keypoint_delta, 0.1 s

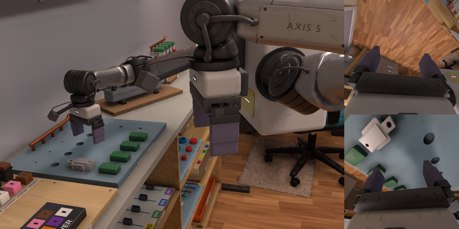R -289 481 1069, 0 100 1, -77 0 64, 94. L 52 237 519, 0 100 0, -16 0 99, 94. Base. Camera 1476, -2 37 93, 100 5 0

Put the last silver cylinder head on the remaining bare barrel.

R494506471510499512489500483 L500500500 B500500500
